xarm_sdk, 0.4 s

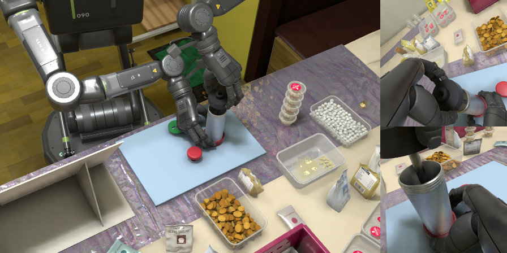R 494 249 28, 36 62 -69, 87 -49 1, 55, tips 15 12 124, 24 82 125, 7 82 125, -10 43 56, -22 42 51. L 496 254 184, -1 3 -100, -82 -57 -1, 52, tips 15 -14 124, 24 -81 125, 6 -81 125, -10 -43 56, -22 -42 51. Base. Camera 1321 -130 1139, -60 23 -77, 29 96 6
right.set_servo_cartesian([494.0, 249.2, 28.2, 179.1, -46.2, 61.3])
right.set_gripper_position(483)
right.move_thumb(15.0, 12.4, 124.3)
right.move_index(24.0, 81.8, 125.5)
right.move_middle(7.1, 82.0, 125.1)
right.move_ring(-10.0, 43.1, 55.8)
right.move_little(-21.8, 42.0, 51.2)
left.set_servo_cartesian([496.2, 253.6, 184.3, -179.4, 1.7, -55.6])
left.set_gripper_position(464)
left.move_thumb(14.6, -13.5, 124.3)
left.move_index(23.9, -81.0, 125.1)
left.move_middle(6.2, -80.7, 125.3)
left.move_ring(-10.2, -43.1, 56.1)
left.move_little(-21.9, -41.8, 51.0)
base.move(0.0, 0.0, 0.0)

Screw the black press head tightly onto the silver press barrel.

right.set_servo_cartesian([493.7, 249.1, 25.9, 179.7, -46.0, 60.7])
right.set_gripper_position(354)
right.move_thumb(17.4, 46.4, 116.3)
right.move_index(22.5, 65.8, 123.4)
right.move_middle(6.2, 63.2, 121.0)
right.move_ring(-10.4, 42.6, 55.7)
right.move_little(-21.3, 41.5, 51.6)
left.set_servo_cartesian([496.1, 253.6, 158.8, -179.4, 1.7, -55.6])
left.set_gripper_position(331)
left.move_thumb(17.6, -39.5, 119.3)
left.move_index(22.7, -68.4, 123.4)
left.move_middle(6.1, -67.4, 122.4)
left.move_ring(-10.7, -42.7, 55.5)
left.move_little(-21.5, -41.7, 51.0)
base.move(0.1, 0.0, 0.0)
